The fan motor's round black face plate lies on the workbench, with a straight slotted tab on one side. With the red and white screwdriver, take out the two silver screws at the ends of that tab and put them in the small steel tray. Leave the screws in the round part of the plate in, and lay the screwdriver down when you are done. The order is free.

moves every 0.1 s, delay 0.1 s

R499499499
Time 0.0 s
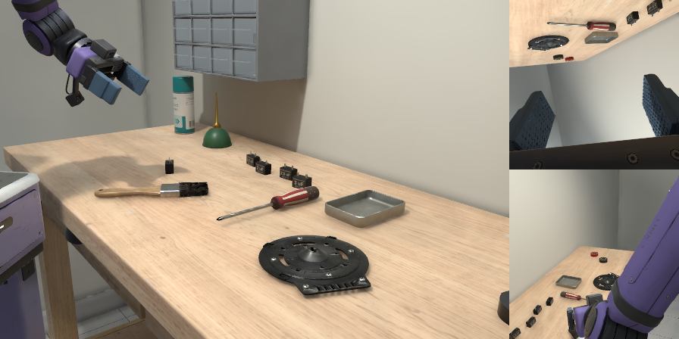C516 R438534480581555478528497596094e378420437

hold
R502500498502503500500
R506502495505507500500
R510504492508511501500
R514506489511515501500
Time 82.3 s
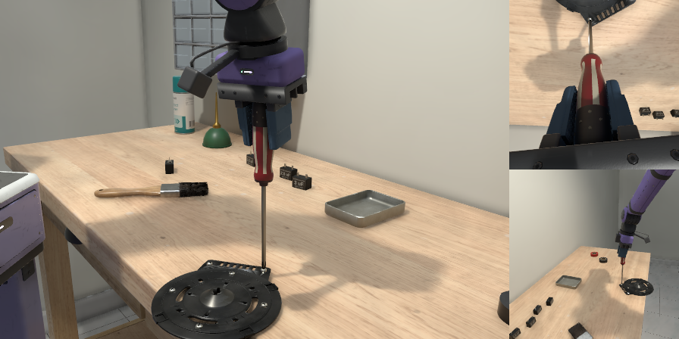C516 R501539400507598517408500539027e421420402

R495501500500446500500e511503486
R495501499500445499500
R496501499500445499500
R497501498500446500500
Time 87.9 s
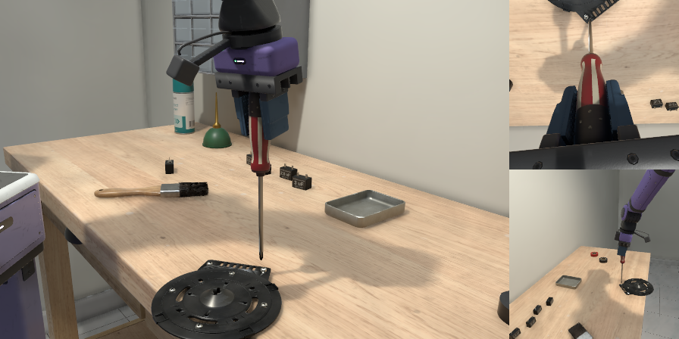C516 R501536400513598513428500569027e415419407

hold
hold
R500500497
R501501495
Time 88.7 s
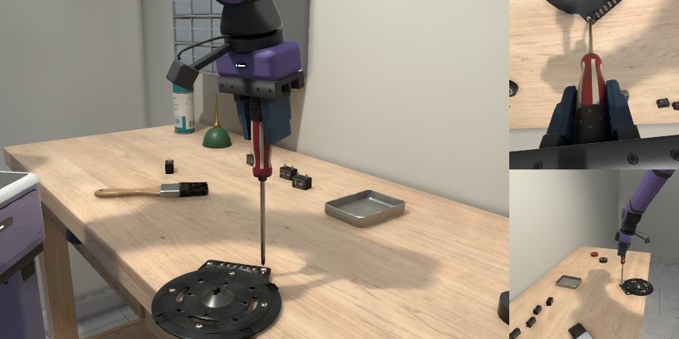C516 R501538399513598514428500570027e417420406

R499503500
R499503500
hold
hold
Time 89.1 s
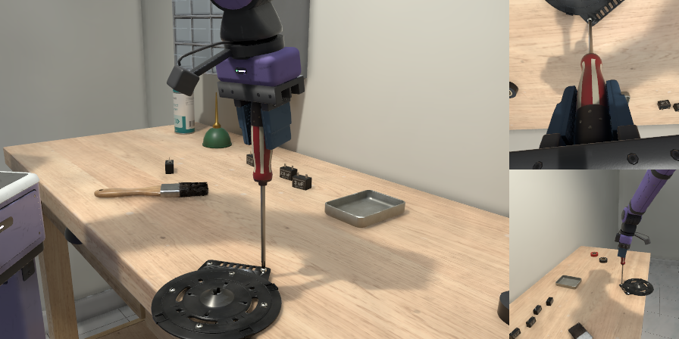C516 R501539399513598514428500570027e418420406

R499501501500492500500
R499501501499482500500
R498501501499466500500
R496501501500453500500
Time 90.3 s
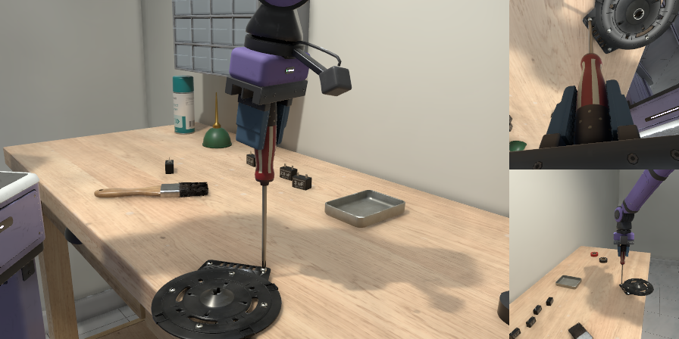C516 R498539398482598506463499407027e427422393

R499502498500445499500
R500502497501445499500
R500502497501445499500
R500502498501445499500
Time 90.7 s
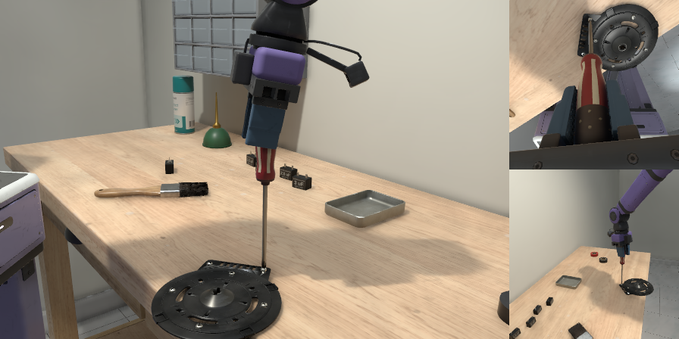C516 R498539397482598491542499409027e428422390

R501502498500445499500
R502502498501446500500
R503502499501445500500
R503502500501445500500
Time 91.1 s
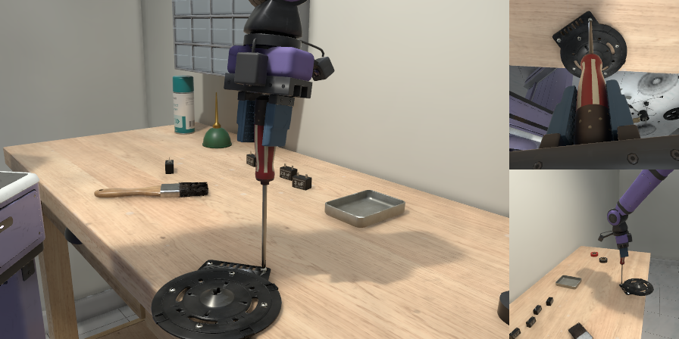C516 R500538396491598482591500458027e427421386

R502501501501445499500
R502501501501446500500
R502501502501446500500
R502502502501446500500
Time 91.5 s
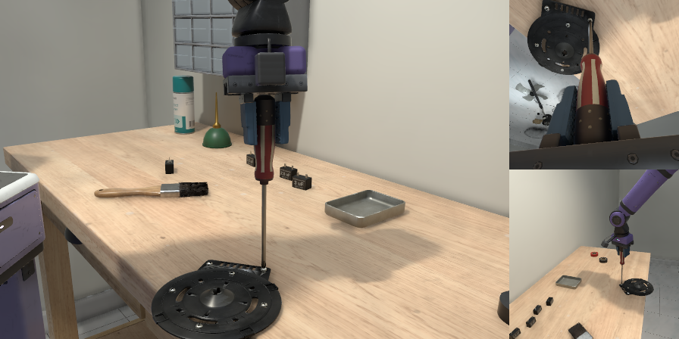C516 R501538396506598481593501537027e424419380

R502502503501446500500e497497481
R502501503500449500500
R500501503500468499500
R499501501501488499500
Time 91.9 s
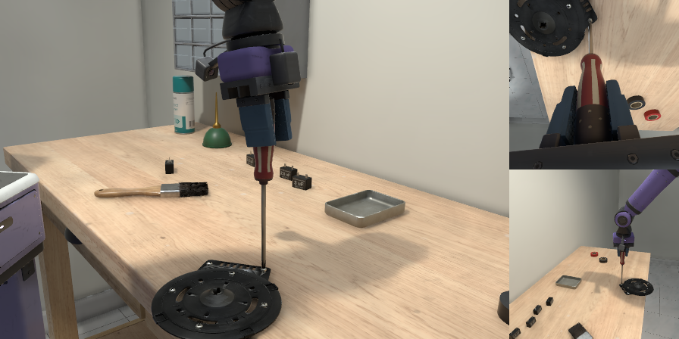C516 R502538396516598490549501587027e423418373

hold
hold
R499496500
R498492498501502500500
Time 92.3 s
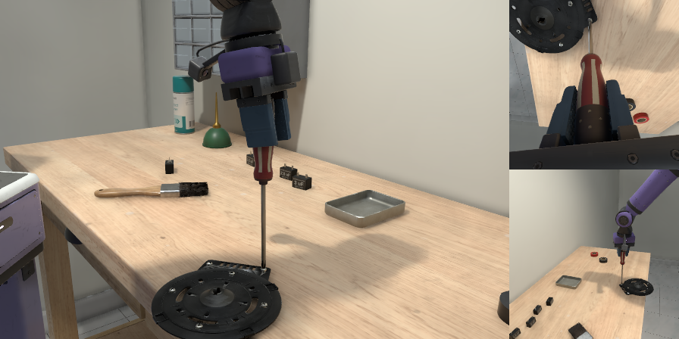C516 R502538396516598490549500587027e423418373

R497491497501514500500
R497494498501529500500
R497497499501541500500
R496498499500548501500
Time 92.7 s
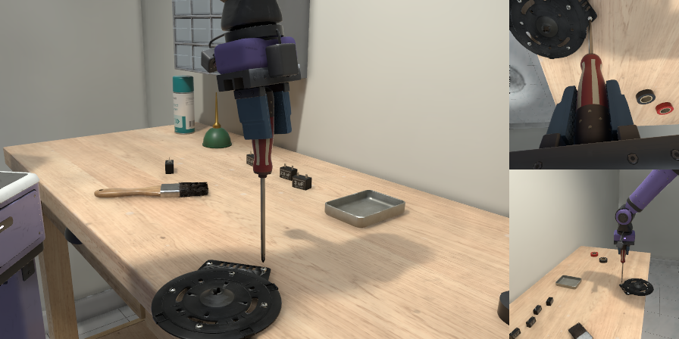C516 R501536395510598485583500555027e421417376

R495499500500551501500
R495499500500553500500
R496499500500551500500
R495499501501552500500
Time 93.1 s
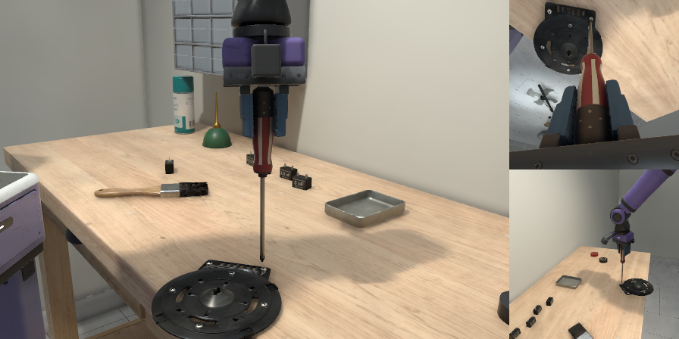C516 R500536395498598482599500489027e424419383

R495499502501552500500
R496499503500551500500
R497499504500552500500
R497498503501552500500
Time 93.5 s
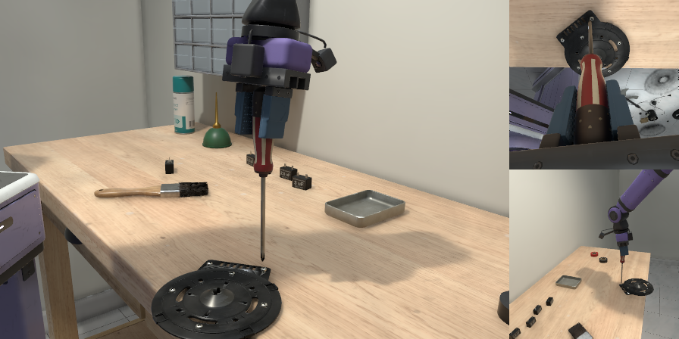C516 R498536397485598488563500423027e426421388

R497498503501552500500
R498499504501552499500
R498499505501552500500
R499498504501552500500
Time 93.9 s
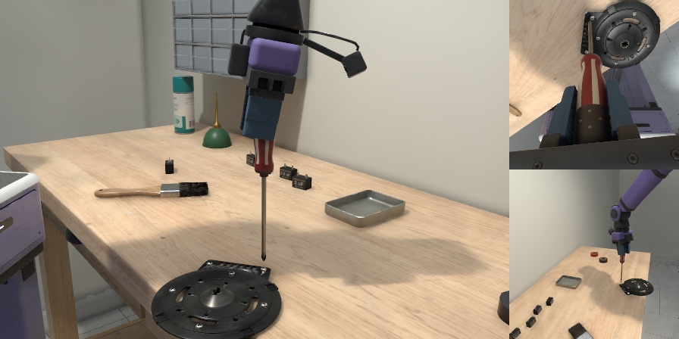C516 R498536398482598502490500400027e426421390

R500499504500552500500
R501499503500553500500e494498510
R501498503501553499500e493497511
R501498503501552499500
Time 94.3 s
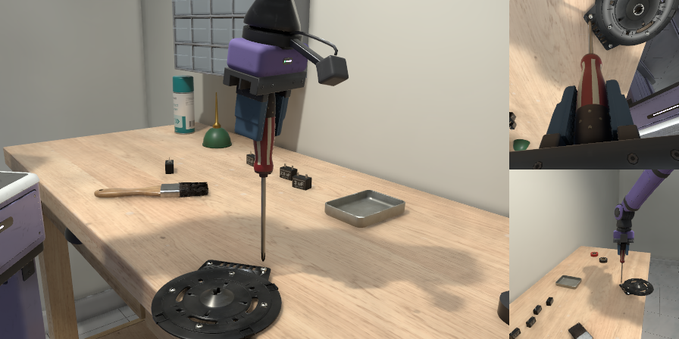C516 R498536400489598514422500438027e423420393

R501498502501551500500
R502499502501552500500
R502499501500551499500
R502499500500552500500
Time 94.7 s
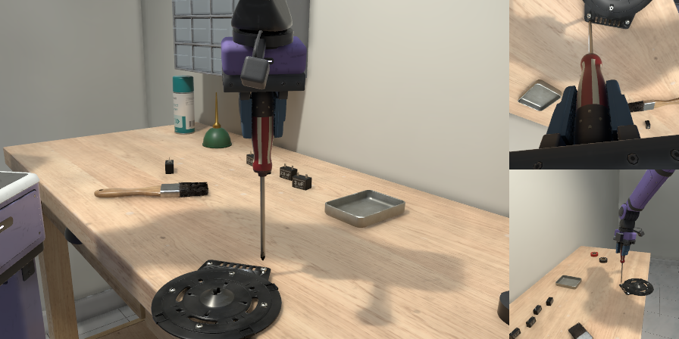C516 R500536401504598518402500520027e419419398

R502498500501552500500
R501498499501548500500
R500498499500531499500
R499499500
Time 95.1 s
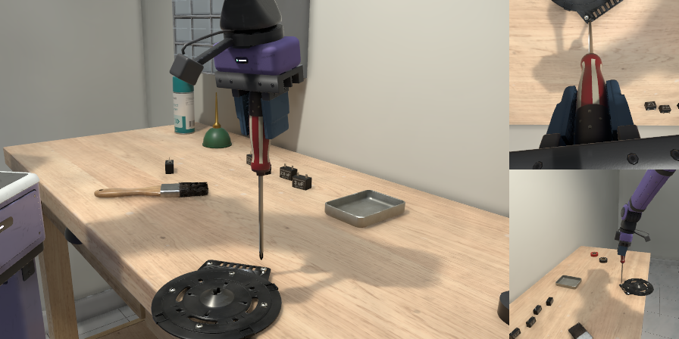C516 R501536400513598513428500569027e416418405

hold
R499499500500500500500
hold
R500500497
R501501495
R501502497
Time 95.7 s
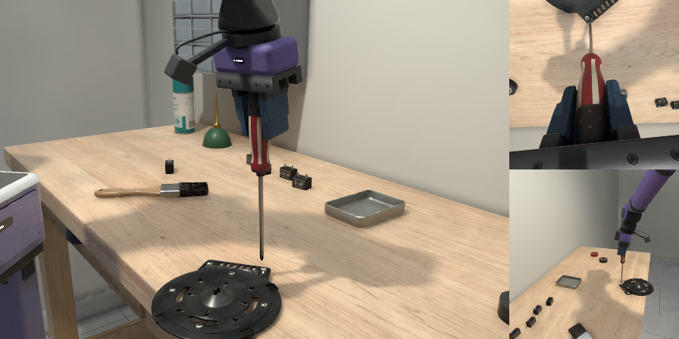C516 R501536399513598513428500569027e416419405

R500502499
R499503500
R498503500
R499502500
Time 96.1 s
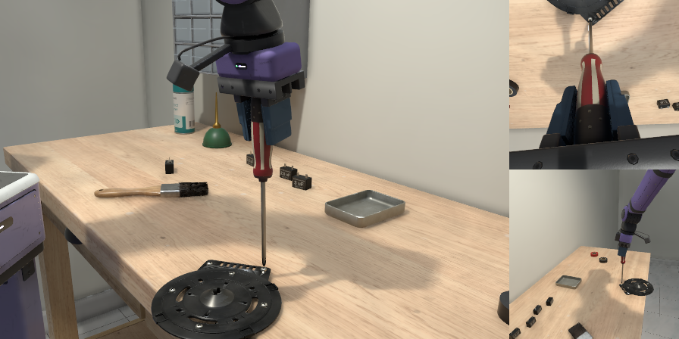C516 R501538399513598513428500569027e418419405

R499502500
hold
hold
R499501500500492500500
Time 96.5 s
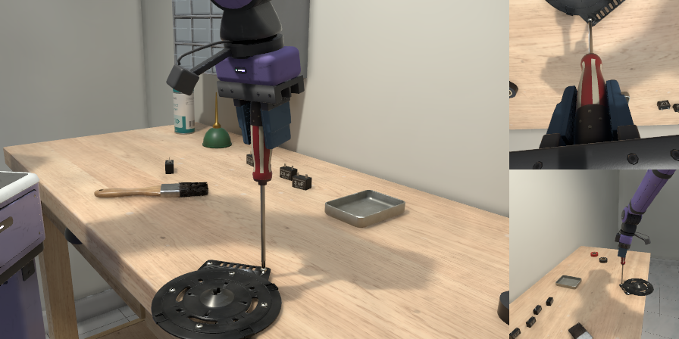C516 R501539399513598513427500568027e418420405

R499501501500482500500
R498501501499467500500
R497501502499454500500
R496501501499448500500
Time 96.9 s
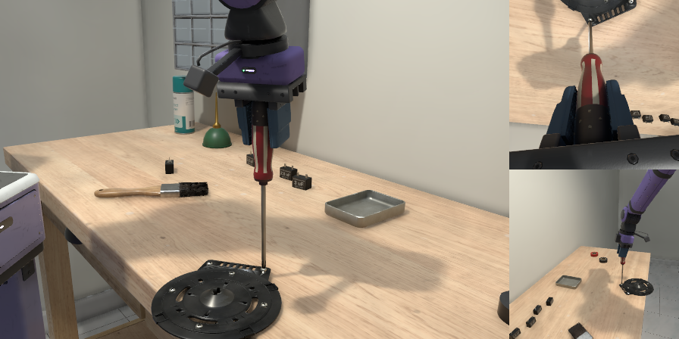C516 R501539400503598518402499521027e421420399

R495501500500445500500
R495501499500445499500
R496501499500445499500e510505491
R497501499500445499500
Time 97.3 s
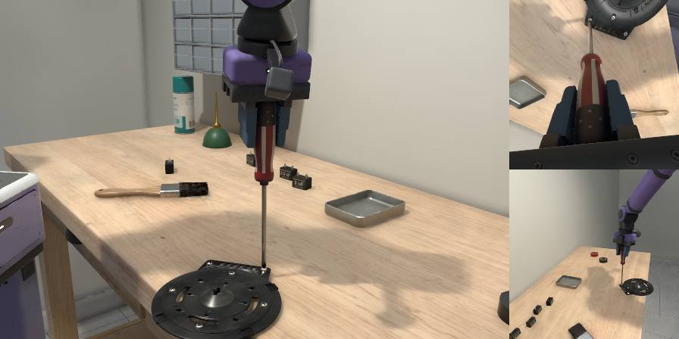C516 R499538399489598515417499444027e425421394

R497501499500445499500
R497502498500445499500
R498502498500445499500
R499502497501446499500
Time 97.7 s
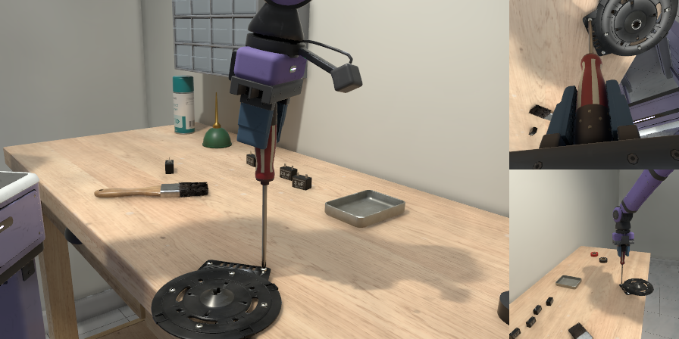C516 R498538398481598504474499404027e427422391

R500502497501446499500
R500502497501445499500
R501502498501445499500
R501502498501445499500
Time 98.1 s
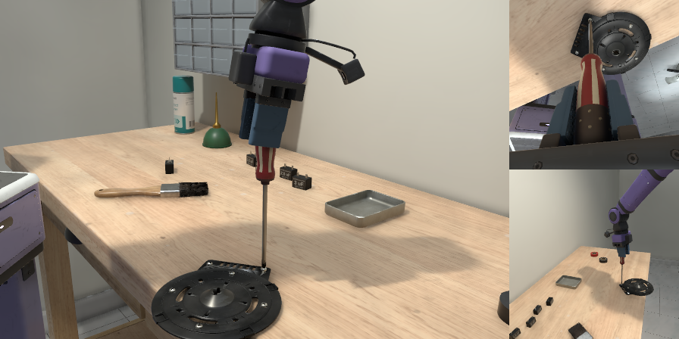C516 R499538396483598490550500414027e428422388

R502502499501445500500
R502502499501445500500
R502502500501445500500
R502502500501445500500
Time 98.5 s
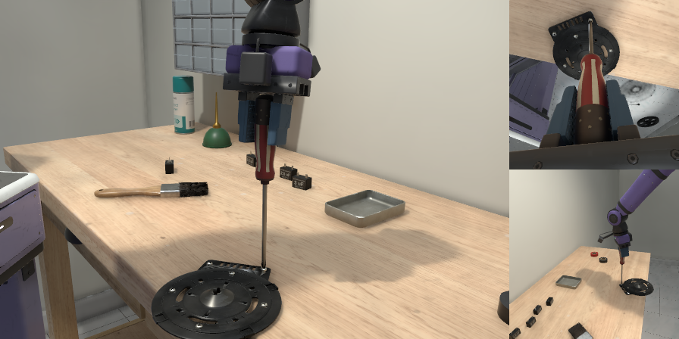C516 R500538396495598481597500477027e426420384

R503502501501445500500
R502502502501446500500
R502502503501446500500
R502502503501446500500
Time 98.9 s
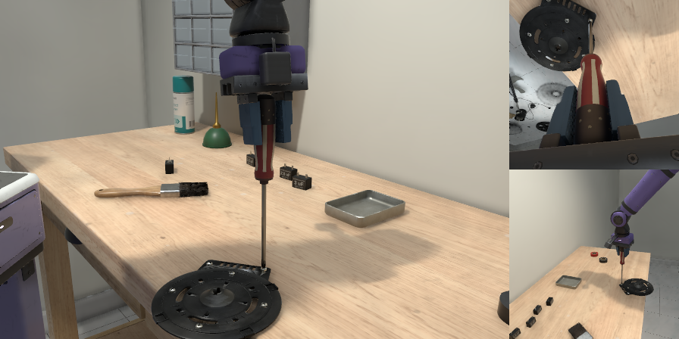C516 R502538396511598484578502562027e424419377

R501502503501449500500
R500501502501468499500
R499501502501488499500
hold
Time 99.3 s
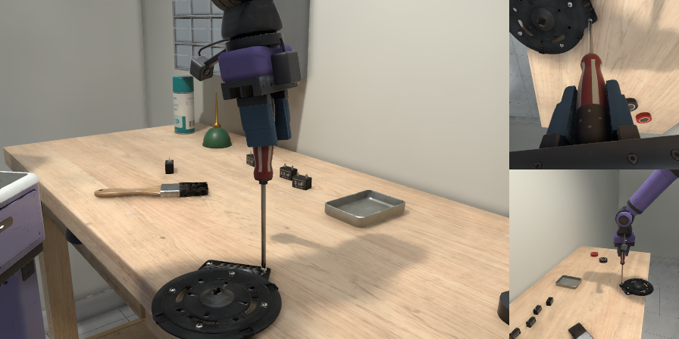C516 R502538396516598490549501587027e423418370

hold
R499496499
R498492498501502500500
R497491497501514500500
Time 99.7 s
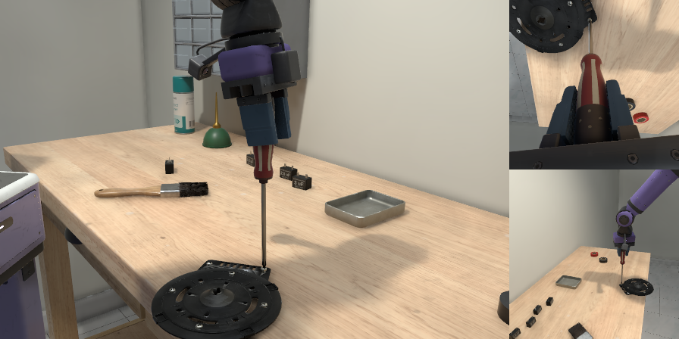C516 R502537396516598491550500587027e422418370

R497494498501529500500
R497497499500541500500
R497498500500548500500e503502523
R496499500501551500500e504503522
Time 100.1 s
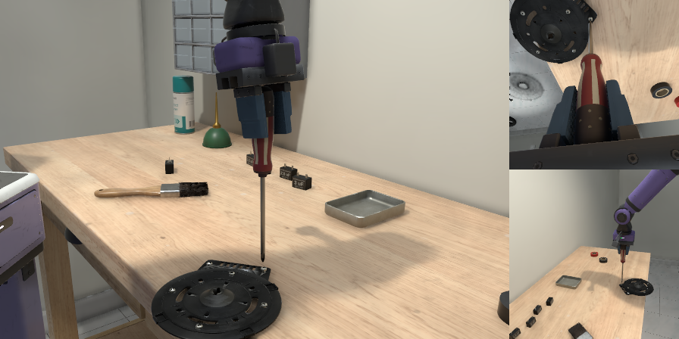C516 R501536395508598484588500547027e422418377

R495499500501552500500
R495499500500553500500
R495498501500552500500
R496498502501552500500
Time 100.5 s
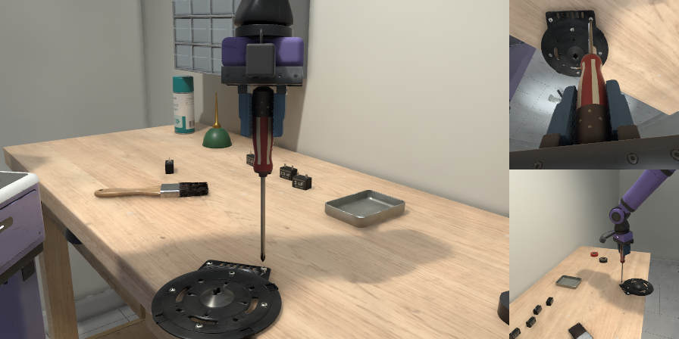C516 R499536396493598483592500461027e424419384

R496499503501552500500
R496500503501552500500
R496499504501551500500
R497498504501552500500
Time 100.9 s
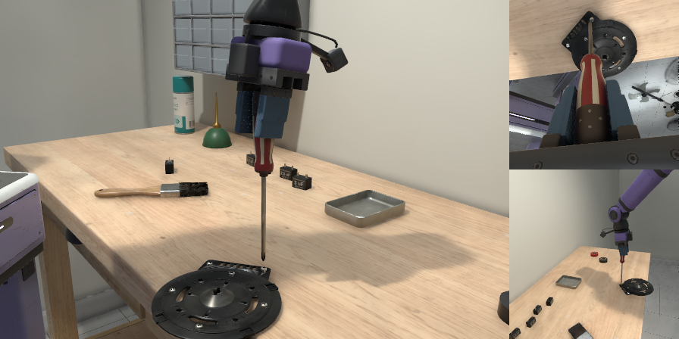C516 R498536397484598492547500412027e426420387

R498498504501552500500
R499499503501552500500
R499499504501552500500
R500499504500552500500
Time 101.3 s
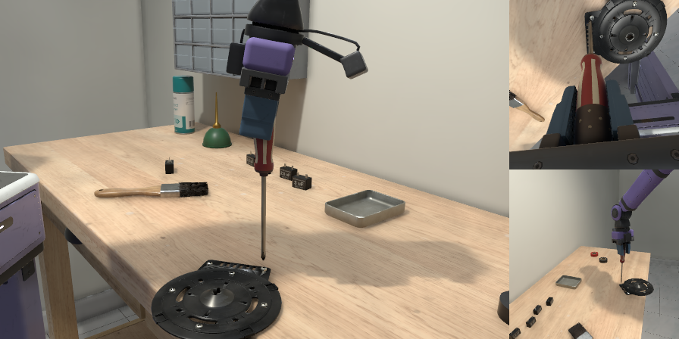C516 R498536399482598506471500404027e425421389

R501498504500552500500
R501498503501551499500
R501499502501552499500
R501499502501552500500
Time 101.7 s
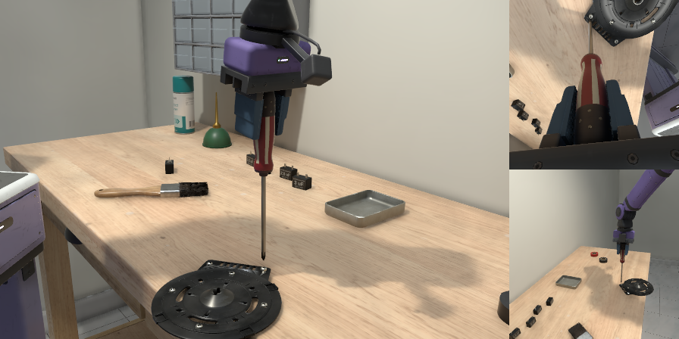C516 R499536400492598516412500453027e422419392

R502499502501552500500
R502498501500551499500e490498517
R502498500500552500500
R502498500500552500500
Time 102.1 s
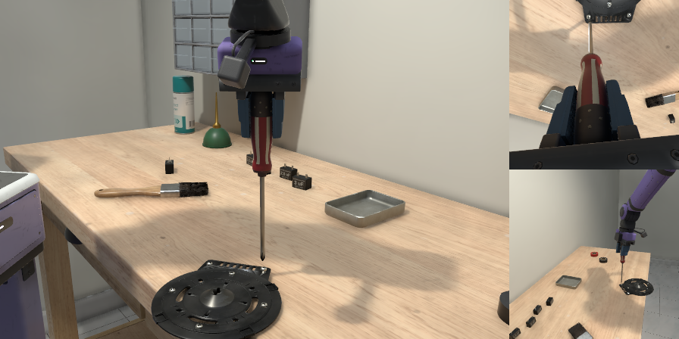C516 R500536401507598517408500539027e418418399

R501499499500548499500
R500499500500531499500
hold
hold
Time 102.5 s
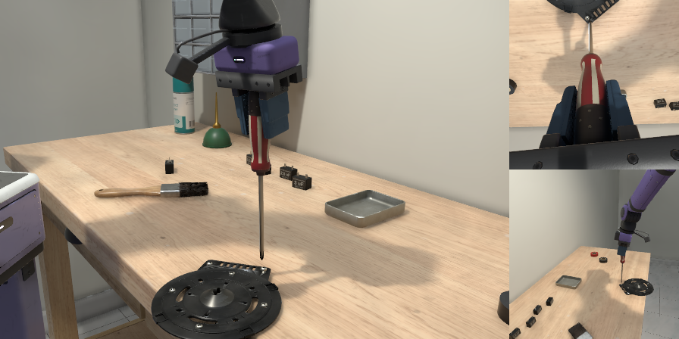C516 R501536400513598513428500569027e416418404

hold
R500499498
R501501496
R500502496
R499503498
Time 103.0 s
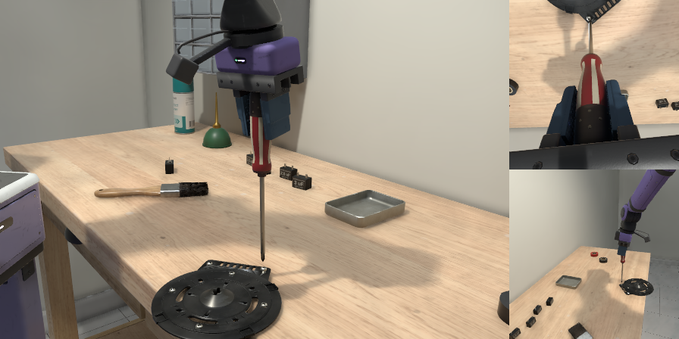C516 R501537399513598513428500569027e417419404

R499503500
R499502500
R499502500
R499503500
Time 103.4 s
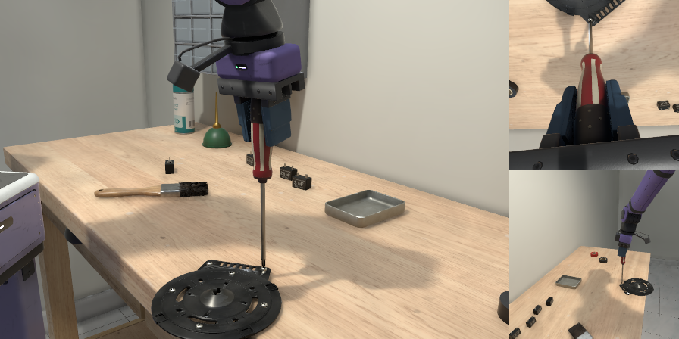C516 R501538399513598513428500569027e418419404

hold
hold
R499501500500493500500
R499501501499482500500
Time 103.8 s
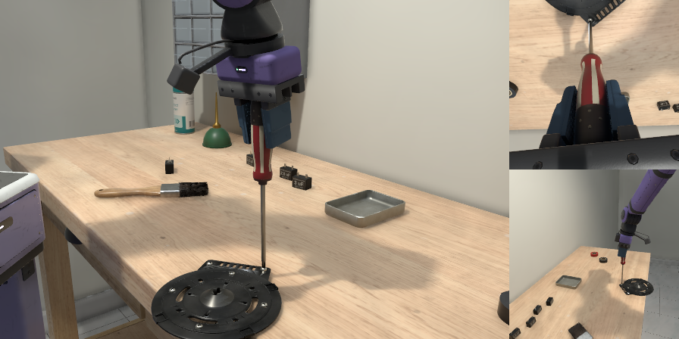C516 R501538399512598513427500568027e418419403

R498501501499467500500
R497501501499454500500
R496501500500447500500
R496501500499446499500
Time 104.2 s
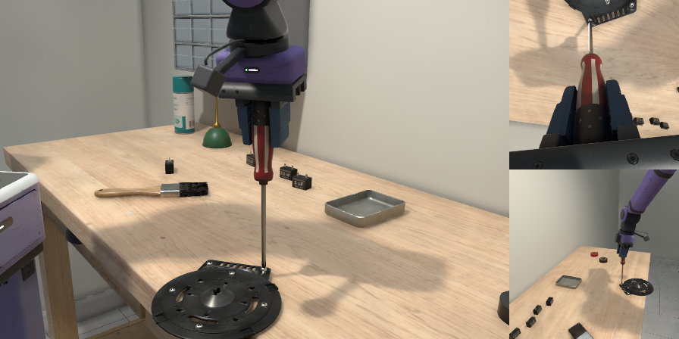C516 R500538400501598518401499511027e422420396

R496501500499445499500
R496501499500445499500
R496501498500445499500
R497501498500445499500
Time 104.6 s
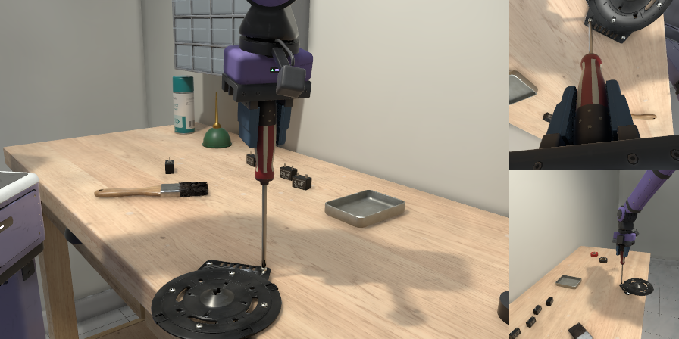C516 R499538399489598515417499444027e425421391

R498502498500446499500
R498502497500446499500e506503496
R499502497501445499500
R500502497501446499500
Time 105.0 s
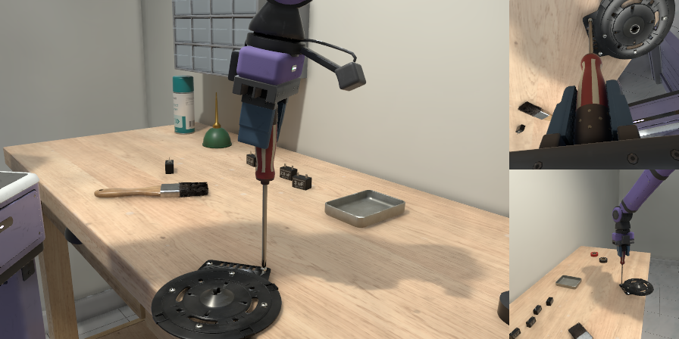C516 R498538398481598500493499400027e428422389

R500502497501446499500
R501502498500444499500
R502502498501444500500
R502502499501445500500
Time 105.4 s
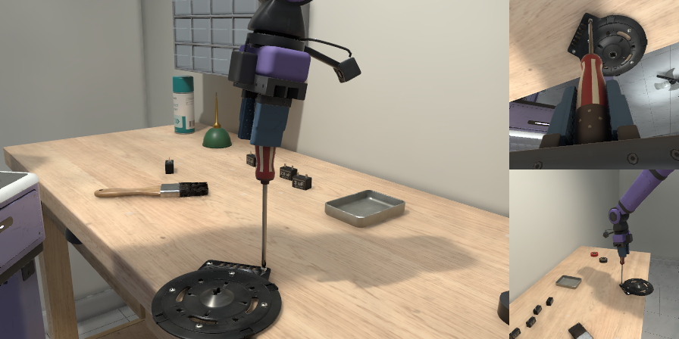C516 R499538396486598487568500426027e428422386

R502502499501446500500
R502502500501446500500
R502502500501446500500
R502502501501446500500
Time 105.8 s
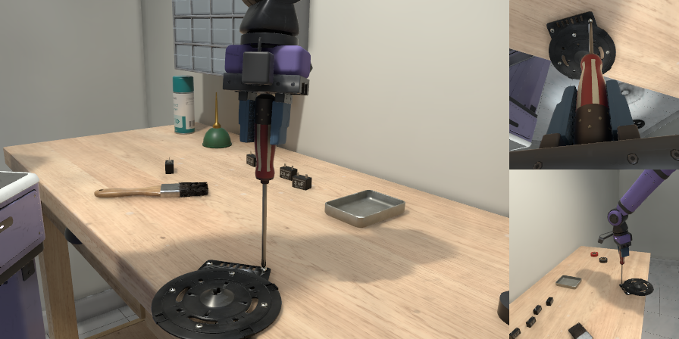C516 R500538396499598480600501498027e426420381

R503502501501446500500
R503502502501446500500
R502502503501445500500
R501502504501449500500
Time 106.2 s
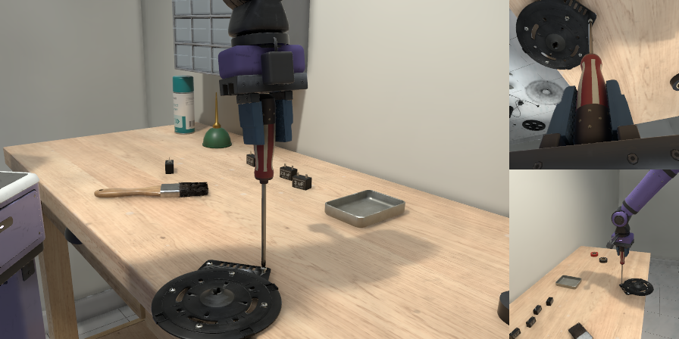C516 R502538396512598486571502571027e424419373

R500502502501469500500
R499502501501488500500
hold
R499502501
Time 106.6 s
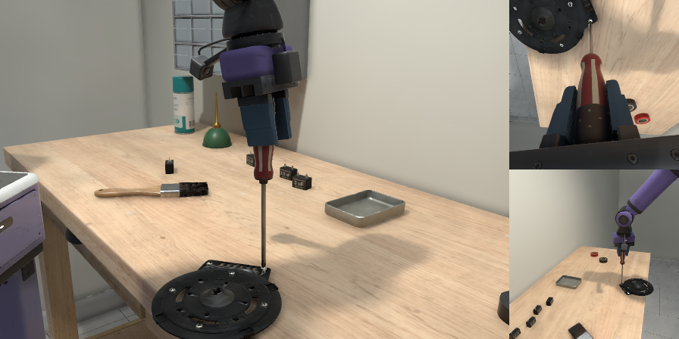C516 R502538396515598490549501587027e424419369

R499501501
R498496500
R497492498501502500500
R497491497501514500500
R498494498500529500500
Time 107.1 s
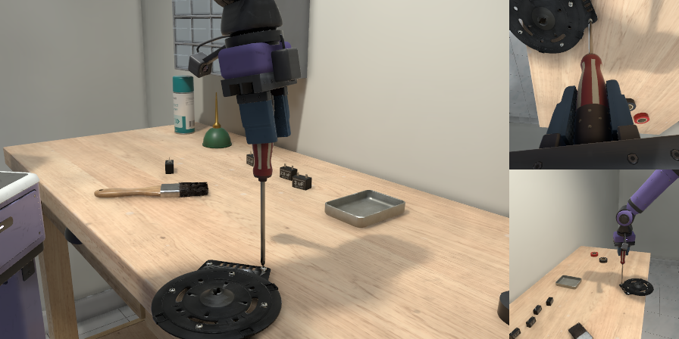C516 R502536396515598491552500586027e422418369

R497497499500541500500
R496498499500548500500
R496498499500551500500
R496499500501553500500
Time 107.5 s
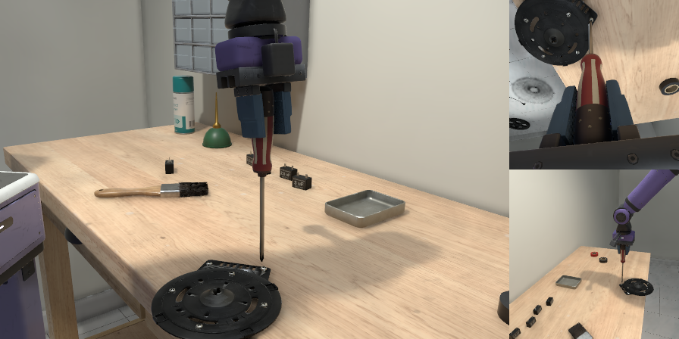C516 R500536395505598483596501529027e423418377

R495499501501553500500
R495499501500552500500
R496499502500551500500
R496499503501552500500
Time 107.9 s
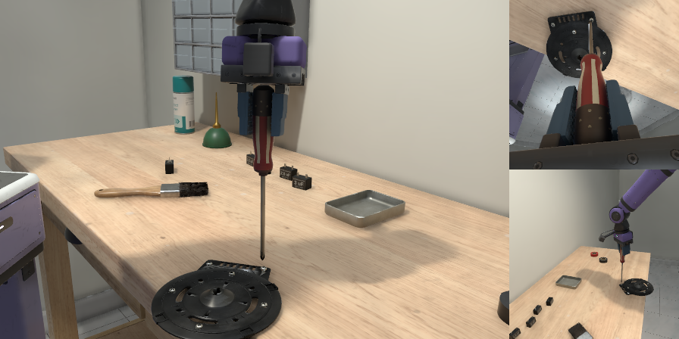C516 R499536396493598484592500461027e425420382

R496498503501552500500e503503512
R496499503501551500500
R497499504500552500500
R498498504500552500500
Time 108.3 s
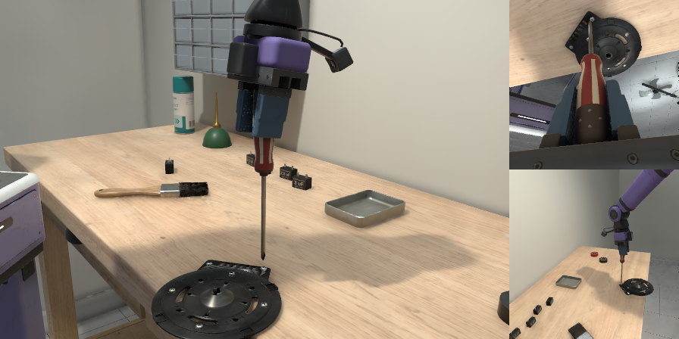C516 R498536397483598495529500404027e426421387

R499498505501552500500
R499499504501552499500
R500499504501553499500
R500498503501552500500
